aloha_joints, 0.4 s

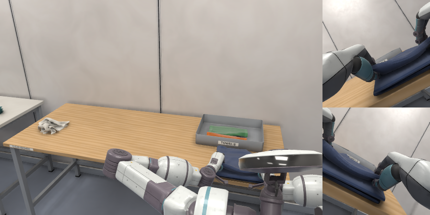R joints 120 40 -101 130 -9 -86 100, 748 -12 858, 72 8 -69, 69 3 72, 6, tips 23 45 153, 30 71 154, 6 72 154. L joints -45 114 62 133 -17 -60 110, 751 202 862, 72 -13 -68, -67 7 -73, 0, tips 20 -43 155, 30 -63 155, 6 -63 154. Torso joints 252. Base. Camera -630 129 1799, 88 27 -40, 28 -96 -2
[-0.794, 1.991, 1.078, 2.320, -0.298, -1.040, 1.913, 0.00, 0.020, -0.043, 0.155, 0.030, -0.063, 0.155, 0.006, -0.063, 0.154, 2.090, 0.697, -1.761, 2.270, -0.150, -1.502, 1.740, 0.05, 0.023, 0.045, 0.153, 0.030, 0.071, 0.154, 0.006, 0.072, 0.154, 0.252, 0.000, 0.000, 0.000]

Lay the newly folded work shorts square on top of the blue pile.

[-0.801, 1.981, 1.078, 2.326, -0.327, -1.035, 1.929, 0.00, 0.024, -0.070, 0.146, 0.029, -0.050, 0.149, 0.007, -0.057, 0.151, 2.077, 0.686, -1.762, 2.282, -0.181, -1.549, 1.742, 0.00, 0.024, 0.062, 0.147, 0.030, 0.060, 0.150, 0.006, 0.067, 0.152, 0.252, 0.000, 0.000, 0.000]
